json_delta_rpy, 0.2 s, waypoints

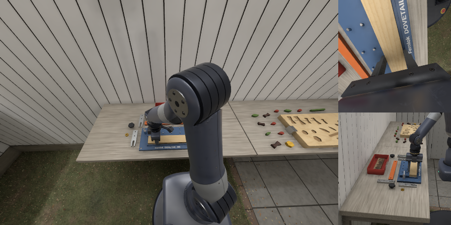R 364 211 45, 1 0 -100, -100 0 -1, 49. Base. Camera 19 151 673, 66 -3 -75, -4 -100 0

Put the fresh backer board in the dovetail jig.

{"arm": {"position": {"x": -0.7, "y": -0.4, "z": -1.2}, "rotation": {"roll": 0.0, "pitch": 0.1, "yaw": 0.0}, "grip": 0.58}}
